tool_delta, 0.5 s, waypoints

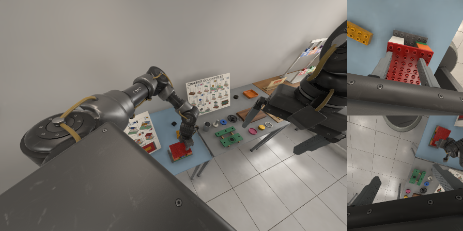R 247 256 152, 0 100 0, -78 0 62, 110. L 78 721 353, 1 100 1, 37 0 -93, 54. Base. Camera 807, 0 76 65, 100 0 0

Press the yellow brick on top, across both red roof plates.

R497502501500500500500 L500500495500499500500 B500500500
